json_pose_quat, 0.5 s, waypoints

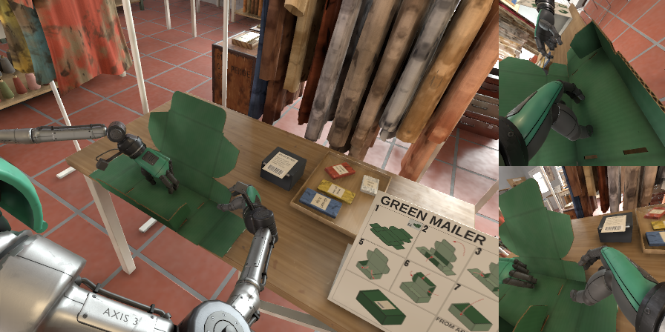R 514 -236 78, 1 81 -59, 100 -1 0, 53, tips 15 13 125, 24 81 125, 6 81 125, -10 41 65, -22 40 58. L 491 0 18, 19 0 -98, -12 99 -2, 56, tips 13 -11 124, 22 -82 125, 6 -82 125, -9 -41 65, -21 -40 58. Base. Camera 26 -529 714, 68 32 -66, 49 -87 7
{"right": {"position": [0.514, -0.236, 0.078], "rotation": [0.318, -0.636, -0.626, -0.320], "gripper": 0.053, "thumb": [0.015, 0.013, 0.125], "index": [0.024, 0.081, 0.125], "middle": [0.006, 0.081, 0.125], "ring": [-0.010, 0.041, 0.065], "little": [-0.022, 0.040, 0.058]}, "left": {"position": [0.491, 0.000, 0.018], "rotation": [0.094, -0.062, 0.994, -0.005], "gripper": 0.056, "thumb": [0.013, -0.011, 0.124], "index": [0.022, -0.082, 0.125], "middle": [0.006, -0.082, 0.125], "ring": [-0.009, -0.041, 0.065], "little": [-0.021, -0.040, 0.058]}, "base": [0.000, 0.000, 0.000]}

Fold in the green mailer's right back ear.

{"right": {"position": [0.609, -0.229, 0.053], "rotation": [0.329, -0.639, -0.603, -0.345], "gripper": 0.056, "thumb": [0.015, 0.011, 0.125], "index": [0.024, 0.083, 0.125], "middle": [0.006, 0.084, 0.125], "ring": [-0.010, 0.040, 0.065], "little": [-0.022, 0.039, 0.059]}, "left": {"position": [0.488, 0.003, 0.003], "rotation": [0.089, -0.060, 0.994, -0.006], "thumb": [0.015, -0.011, 0.125], "index": [0.023, -0.083, 0.125]}}
